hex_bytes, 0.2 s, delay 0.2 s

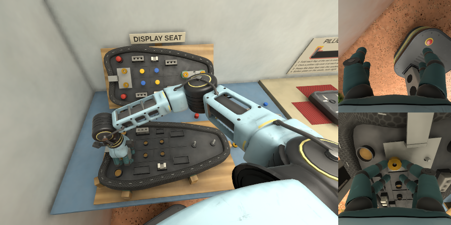R -174 563 230, 9 100 0, -1 0 100, 24, tips 18 -20 131, 19 20 131, -19 18 131, -19 -18 131. L -284 967 -219, 0 100 0, 54 0 84, 112, tips 19 66 131, 19 -66 131, -19 -66 131, -19 66 131. Base. Head -29 50. Camera 1452, 0 77 64, 100 0 0

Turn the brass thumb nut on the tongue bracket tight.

8127A27FC8747FFD3EF447FF7EB80E80081281E8008278308007D9830800800800800800800000800800800800800800800800800800800800800800800800800
